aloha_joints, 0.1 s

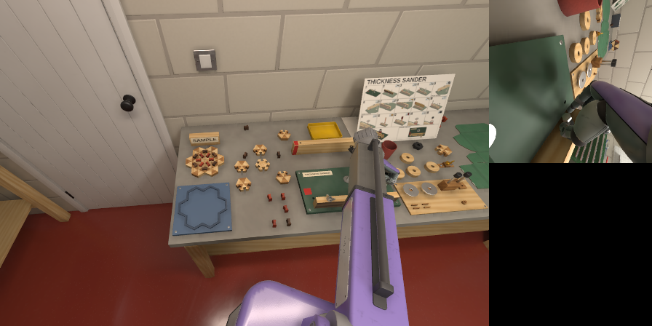R joints 3 78 206 -44 -95 44, 646 -164 47, -67 -19 -72, 44 -88 -18, 7, tips 15 28 122, 15 67 123, 7 33 73, -8 28 66, -17 30 58. Torso joints 699. Base. Camera 27 196 831, 57 20 -80, 33 -94 0
[0.052, 1.369, 0.206, -0.774, -1.662, 0.776, 0.07, 0.015, 0.028, 0.122, 0.015, 0.067, 0.123, 0.007, 0.033, 0.073, -0.008, 0.028, 0.066, -0.017, 0.030, 0.058, 0.699, 0.000, 0.000, 0.000]

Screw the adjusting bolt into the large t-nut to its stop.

[0.052, 1.369, 0.206, -0.774, -1.662, 0.776, 0.12, 0.015, 0.026, 0.122, 0.015, 0.069, 0.122, 0.006, 0.035, 0.083, -0.008, 0.029, 0.071, -0.017, 0.031, 0.065, 0.699, 0.000, 0.000, 0.000]
